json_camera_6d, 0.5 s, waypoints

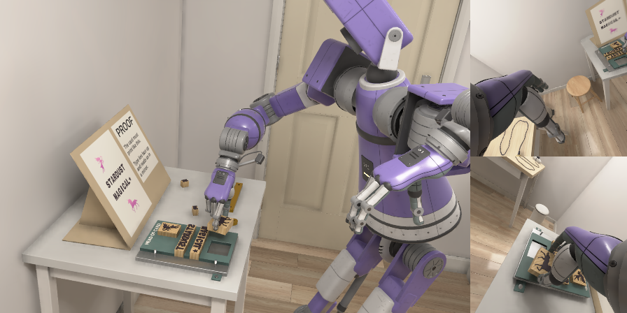R -40 174 1264, -7 91 41, -35 36 -86, 35, tips 15 13 124, 15 80 125, 6 45 63, -10 42 56. L 251 104 765, -8 91 40, 99 1 17, 96, tips 15 12 123, 21 -106 124, 4 -106 125, -13 -107 122. Base. Camera 747, 8 -91 -40
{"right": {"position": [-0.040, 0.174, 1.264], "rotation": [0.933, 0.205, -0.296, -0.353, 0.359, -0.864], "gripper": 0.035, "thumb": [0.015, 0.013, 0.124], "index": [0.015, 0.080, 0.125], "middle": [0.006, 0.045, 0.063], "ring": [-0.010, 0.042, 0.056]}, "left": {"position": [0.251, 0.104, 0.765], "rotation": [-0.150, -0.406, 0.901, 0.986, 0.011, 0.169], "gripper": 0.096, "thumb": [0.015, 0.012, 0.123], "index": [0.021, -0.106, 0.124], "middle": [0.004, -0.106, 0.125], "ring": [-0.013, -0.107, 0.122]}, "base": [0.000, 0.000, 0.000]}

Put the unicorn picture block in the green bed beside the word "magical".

{"right": {"position": [-0.038, 0.204, 1.219], "rotation": [0.982, 0.138, -0.130, -0.174, 0.391, -0.904], "gripper": 0.020, "thumb": [0.016, 0.028, 0.122], "index": [0.016, 0.065, 0.123], "middle": [0.006, 0.045, 0.063], "ring": [-0.010, 0.042, 0.056]}, "left": {"position": [0.251, 0.104, 0.765], "rotation": [-0.149, -0.408, 0.901, 0.986, 0.011, 0.168], "gripper": 0.096, "thumb": [0.015, 0.012, 0.123], "index": [0.021, -0.106, 0.124], "middle": [0.004, -0.106, 0.125], "ring": [-0.013, -0.107, 0.122]}, "base": [0.000, 0.000, 0.000]}
